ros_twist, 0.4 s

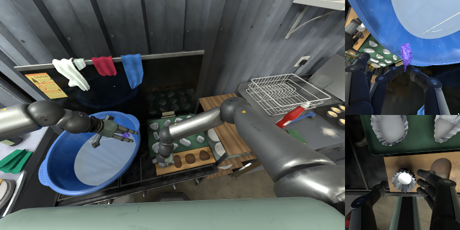R 370 49 765, 2 12 -99, 17 -98 -11, 64, tips 0 -41 145, 23 40 147, 0 41 147, -23 40 146. L 471 254 995, 41 -28 -87, 57 82 1, 0, tips 0 16 145, 23 -77 145, 0 0 147, -23 -77 145. Base. Head -2 50. Camera 131 0 1517, 64 -2 -77, -3 -100 0

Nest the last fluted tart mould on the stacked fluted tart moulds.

right_twist: {linear: {x: 0.002, y: -0.001, z: 0.050}, angular: {x: -0.07, y: 0.01, z: 0.00}}
right_gripper: {position: 0.066}
right_thumb: {thumb_x: 0.000, thumb_y: 0.000, thumb_z: 0.000}
right_index: {index_x: 0.000, index_y: 0.000, index_z: 0.000}
right_middle: {middle_x: 0.000, middle_y: 0.000, middle_z: 0.000}
right_ring: {ring_x: 0.000, ring_y: 0.000, ring_z: 0.000}
left_twist: {linear: {x: 0.000, y: 0.000, z: 0.000}, angular: {x: 0.00, y: 0.00, z: 0.00}}
left_gripper: {position: 0.000}
left_thumb: {thumb_x: 0.000, thumb_y: 0.000, thumb_z: 0.000}
left_index: {index_x: 0.000, index_y: 0.000, index_z: 0.000}
left_middle: {middle_x: 0.000, middle_y: 0.000, middle_z: 0.000}
left_ring: {ring_x: 0.000, ring_y: 0.000, ring_z: 0.000}
cmd_vel: {linear: {x: 0.000, y: 0.000}, angular: {z: 0.000}}
head: {pan: 0.00, tilt: 0.00}
